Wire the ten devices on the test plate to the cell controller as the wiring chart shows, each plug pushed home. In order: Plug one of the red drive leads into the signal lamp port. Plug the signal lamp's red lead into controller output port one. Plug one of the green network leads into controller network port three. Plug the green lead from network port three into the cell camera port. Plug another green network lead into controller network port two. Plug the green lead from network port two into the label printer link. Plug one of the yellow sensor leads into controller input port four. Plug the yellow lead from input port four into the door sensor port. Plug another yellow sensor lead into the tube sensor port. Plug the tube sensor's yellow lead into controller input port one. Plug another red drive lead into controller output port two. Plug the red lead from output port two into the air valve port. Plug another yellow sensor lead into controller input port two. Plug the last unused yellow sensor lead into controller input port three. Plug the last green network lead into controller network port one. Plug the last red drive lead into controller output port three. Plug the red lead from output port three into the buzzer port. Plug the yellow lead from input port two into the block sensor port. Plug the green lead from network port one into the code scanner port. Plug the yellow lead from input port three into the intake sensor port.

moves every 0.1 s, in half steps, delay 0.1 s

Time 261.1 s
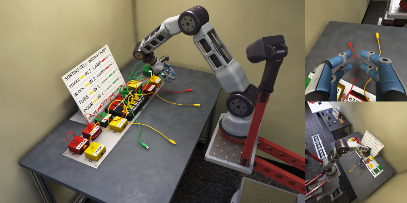C536 R526697579570571509495517402019t518482647i518517647m482517647r482483647e543596530

R596542534487470461500
R582546527488474465500
R565550522490478471500
R543550515493486482500
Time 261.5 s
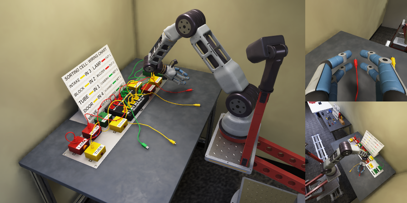C536 R547706586585550519519505402019t518482647i518517647m482517647r482482647e541602537

R524546508497492490500
R510534503
R502522500
hold
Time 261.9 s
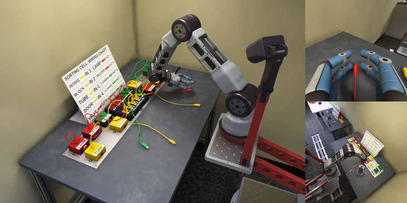C536 R553715588588542523526499403019t518482647i518517647m482517647r482482647e537609541

hold
hold
R498506502
R498514502
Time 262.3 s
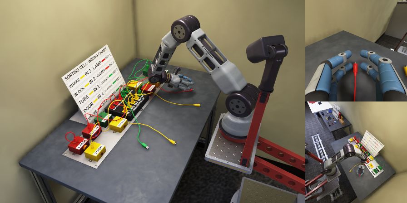C536 R553716588587542524526499404019t518482647i518517647m482517647r482482647e536609542

R498520502502500500500
R498522502
R498524502
R500522502
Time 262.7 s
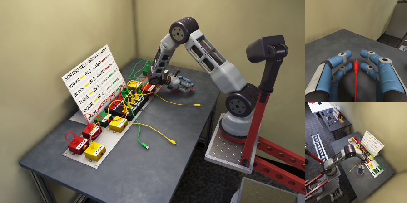C536 R553720589587542524526500403019t518482647i518517647m482517647r482482647e535612543

R500518500
R500512500
hold
hold
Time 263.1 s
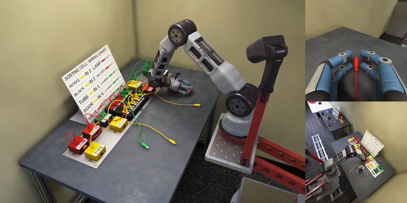C536 R553723589588542524526500403019t518482647i518517647m482518647r482482647e533615544

Rt500502500i500498500m500498500r500502500
Rt500505500i500494500m500495500r500505500
Rt500505500
Rt500505500i500494500m500494500r500506500
Rt500505500i500494500m500494500r500506500
Rt500505500i500494500m500496500r500501500
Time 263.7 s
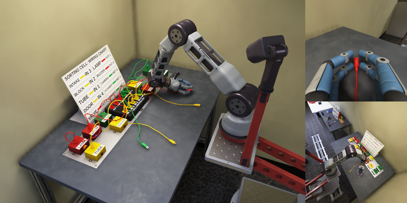C536 R553723589587542524526500404008t518488647i518512647m482515647r482486647e533615544

Rt500505500i500494500m500499499r500501499
Rt500505500
Rt500502499i500496498m500492497r500508497
Rt500500499i500498498m500493498r500507498
